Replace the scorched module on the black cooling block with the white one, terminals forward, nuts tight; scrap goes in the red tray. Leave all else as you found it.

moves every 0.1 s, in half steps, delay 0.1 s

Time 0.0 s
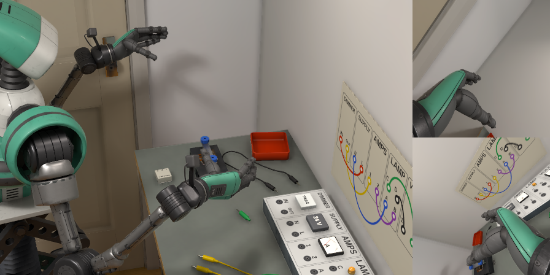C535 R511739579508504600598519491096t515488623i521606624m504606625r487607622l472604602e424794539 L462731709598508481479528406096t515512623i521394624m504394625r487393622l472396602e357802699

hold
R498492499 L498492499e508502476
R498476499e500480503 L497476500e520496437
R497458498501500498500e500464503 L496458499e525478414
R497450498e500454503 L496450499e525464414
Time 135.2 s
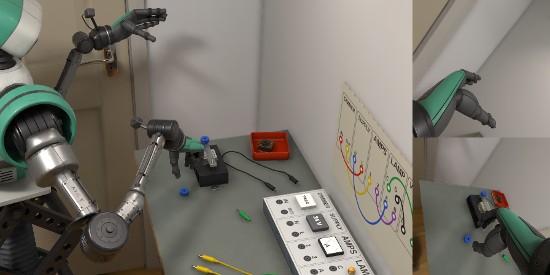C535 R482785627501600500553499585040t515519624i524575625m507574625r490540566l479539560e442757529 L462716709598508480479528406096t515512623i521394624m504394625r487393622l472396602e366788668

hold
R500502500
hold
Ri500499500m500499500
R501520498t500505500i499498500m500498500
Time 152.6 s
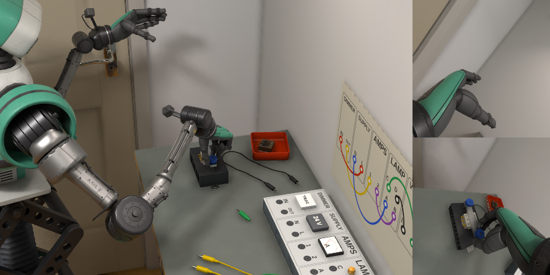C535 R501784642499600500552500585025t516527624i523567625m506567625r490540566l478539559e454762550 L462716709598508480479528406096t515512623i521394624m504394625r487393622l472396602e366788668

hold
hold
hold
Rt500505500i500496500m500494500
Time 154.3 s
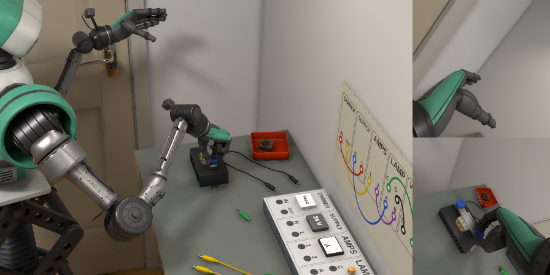C535 R501784643500600500577500564014t510532624i524560624m507563626r490540560l479540554e453765552 L462716709598508480479528406096t515512623i521394624m504394625r487393622l472396602e366788668

R501498498500514500500r500501498l500501498
R501498498500514500500
R501498498500516500500t513535483
R501498498500526500500t514535484i498486495r499501499l500501499
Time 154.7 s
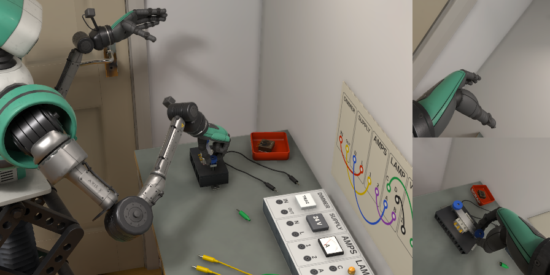C535 R502784643500600500583500556015t510532624i523560624m509563626r491541557l479541551e453766553 L462716709598508480479528406096t515512623i521394624m504394625r487393622l472396602e366788668

R501498498498534499500
R501498498498528499500t515534485r499501499
R500498500500520500500t515533485i497487495r500502499
R501498498500516500500t516531486i497488495m496481490
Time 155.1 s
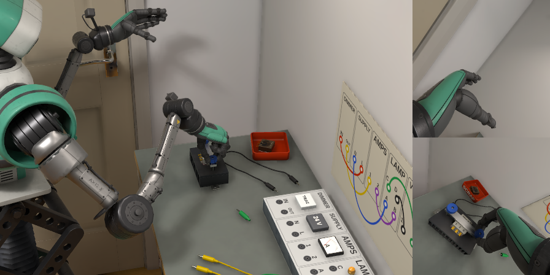C535 R502784643500600500592500539014t510532624i525560625m510563626r490542556l478542551e453767557 L462716709598508480479527406096t515512623i521394624m504394625r487393622l472396602e366788668

R500498497499514502500t517530487i497489496m496482491
R500500500500496500500
Rt517530487
hold
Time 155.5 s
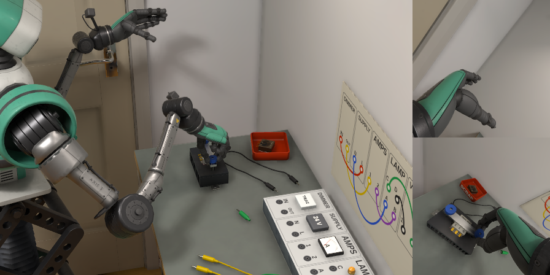C535 R502784642500600500593500537015t511531624i524560625m508562626r490543556l478542551e453768558 L462716709598508480479527406096t515512623i521394624m504394625r487393622l472396602e366788668

R500500500500502500500
hold
Rt512521493i498492497m498488495
Rt503505499i499498499m499497499
R500498500t500499500i500501500m500501500
Rt501499500i500501500m500501500
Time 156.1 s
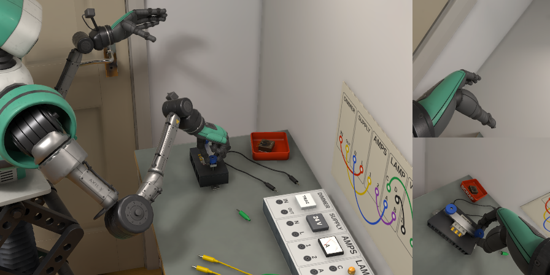C535 R502784642500600501593499538016t511531624i524561625m508563626r490543556l478542551e453768558 L462716709598508480479528406096t515512623i521394624m504394625r487393622l472396602e366788668

Rt501498500i500502500m500502500
Rt502498500i500503500m500502500
Rt503494500i500507500m500506499r500499502l500499501
Rt503490500i500512500m499510499r500497503l500498505
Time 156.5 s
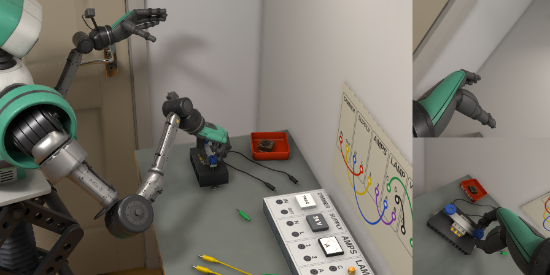C535 R502784642500600501593499537023t512527624i524564625m508566626r490543556l478542551e453768558 L462716709598508480479528406096t515512623i521394624m504394625r487393622l472396602e366788668

Rt502486500i499515500m499514499r500498506l500499504
Rt501485500i499517500m499516500r500499504l501498504
Rt501486500i500515500m499514500l501499504
Ri500509500r500500502l501499504
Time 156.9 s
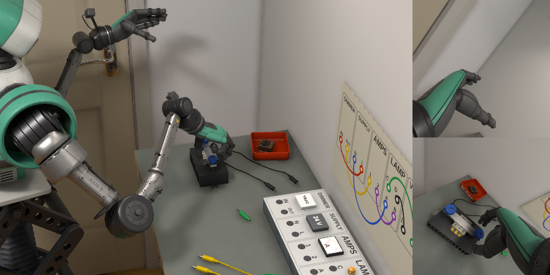C535 R502784642500600500593499537058t514511624i524584625m507584625r490540562l479539556e453768558 L462716709598508480479528406096t515512623i521394624m504394625r487393622l472396602e366788668

Rr500500502l500500503
Rr500500502
Rr500500502
R500496500r500500502
R500490500
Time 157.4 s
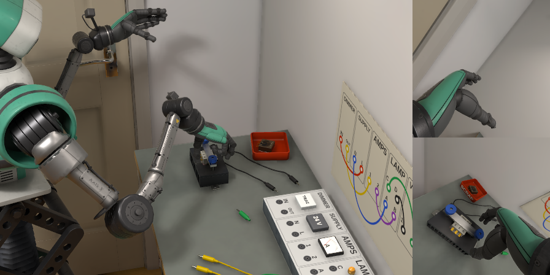C535 R502784642500600500593499537070t515504624i524589625m506589625r490540565l478539559e453768558 L462716709598508480479528406096t515512623i521394624m504394625r487393622l472396602e366788668

R500484500
R500476500
R499452502501504498500
R491430496504508495500
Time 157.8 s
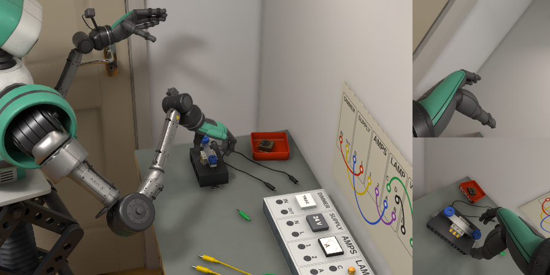C535 R502780642500600500593499537070t515504624i524589625m506589625r490540566l478539559e454767559 L462716709598508480479528406096t515512623i521394624m504394625r487393622l472396602e366788668

R472420484509516492500
R451420468512522487500
R431434455514524485500
R420446447512524487500
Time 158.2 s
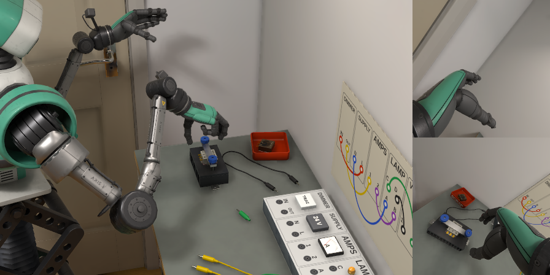C535 R495763638509599508597490524070t515504624i524589625m506589625r490540566l478539559e455765559 L462716709598508480479527406096t515512623i521394624m504394625r487393622l472396602e366788668

R421454448511524488500e496492469
R445470466507518490500e507480475
R478488486502508497500e507484488
hold
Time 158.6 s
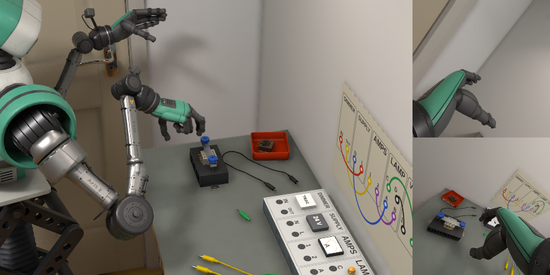C535 R481755629519597513598480509070t515504624i524589625m506589625r490540566l478539559e454764552 L462716709598508480479528406096t515512623i521394624m504394625r487393622l472396602e366788668

hold
hold
hold
hold
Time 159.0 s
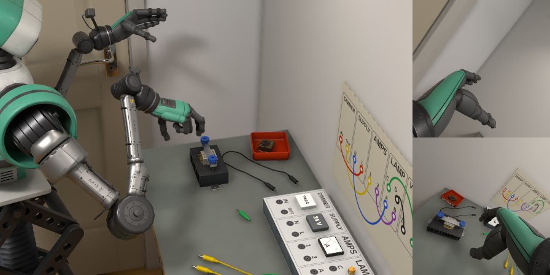C535 R481755629518598513598481509070t515504624i524589625m506589625r490540566l478539559e454763552 L462716709598508480479528406096t515512623i521394624m504394625r487393622l472396602e366788668

hold
hold
hold
hold
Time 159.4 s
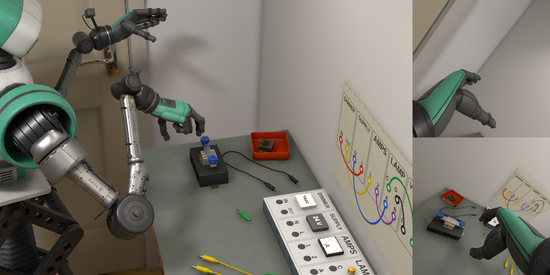C535 R481755629518598513598481509070t515504624i524589625m506589625r490540566l478539559e454763552 L462716709598508480479528406096t515512623i521394624m504394625r487393622l472396602e366788668

hold
hold
hold
hold
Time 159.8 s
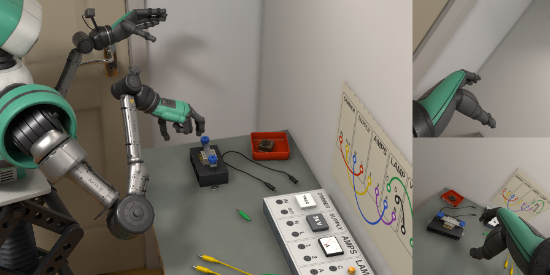C535 R481755629518598513598481509070t515504624i524589625m506589625r490540566l478539559e454763552 L462716709598508480479528406096t515512623i521394624m504394625r487393622l472396602e366788668

done
